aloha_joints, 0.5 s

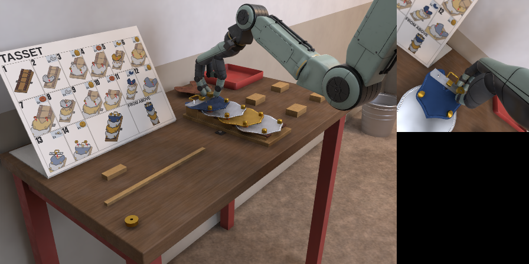R joints 4 15 100 10 -78 -15, 661 13 867, 0 0 -100, 98 22 0, 19, tips 19 35 149, 31 74 150, 8 73 151, -13 49 80. Torso joints 660. Base. Camera -190 783 1277, 69 -58 -43, -65 -76 -1
[0.070, 0.254, 1.742, 0.177, -1.370, -0.269, 0.17, 0.019, 0.035, 0.149, 0.031, 0.074, 0.150, 0.008, 0.073, 0.151, -0.013, 0.049, 0.080, 0.660, 0.000, 0.000, 0.000]

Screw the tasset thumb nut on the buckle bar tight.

[0.070, 0.253, 1.742, 0.176, -1.370, -0.269, 0.00, 0.022, 0.059, 0.141, 0.029, 0.061, 0.146, 0.008, 0.062, 0.145, -0.013, 0.049, 0.074, 0.660, 0.000, 0.000, 0.000]
